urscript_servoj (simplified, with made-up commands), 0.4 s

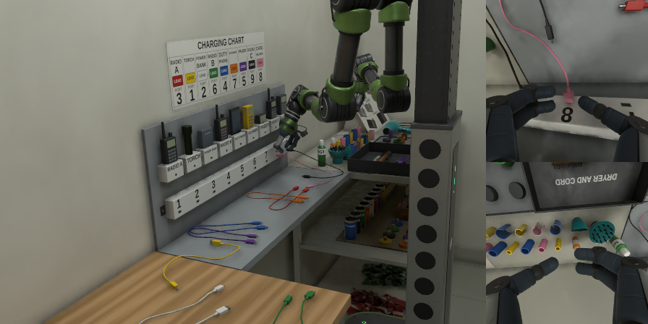R joints 55 -10 124 -14 -74 -141, 307 -539 217, 22 0 -97, 0 100 0, 21, tips 0 -20 130, 12 18 131, -12 18 131. L joints -49 16 78 -35 -99 -52, 478 -126 123, 27 -22 -94, 25 96 -15, 29, tips 0 24 129, 12 -23 131, -12 -23 131. Torso joints 816. Base. Camera -357 1669 646, 48 -83 -27, -87 -48 -6
right: servoj([0.9548, -0.1712, 2.1589, -0.2387, -1.2981, -2.4636])
right: rq_move(212)
right: set_thumb([0.000, -0.020, 0.130])
right: set_index([0.012, 0.018, 0.131])
right: set_middle([-0.012, 0.018, 0.131])
left: servoj([-0.8521, 0.2748, 1.3668, -0.6150, -1.7207, -0.8992])
left: rq_move(195)
left: set_thumb([0.000, 0.024, 0.129])
left: set_index([0.012, -0.023, 0.131])
left: set_middle([-0.012, -0.023, 0.131])
set_torso([0.816])
set_base([0.000, 0.000, 0.0000])

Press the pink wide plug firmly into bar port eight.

right: servoj([0.9542, -0.1706, 2.1581, -0.2394, -1.2983, -2.4631])
right: set_thumb([0.000, -0.021, 0.130])
right: set_index([0.012, 0.019, 0.131])
right: set_middle([-0.012, 0.019, 0.131])
left: servoj([-0.8430, 0.2801, 1.3462, -0.6168, -1.6829, -0.9261])
set_base([0.000, 0.000, 0.0002])
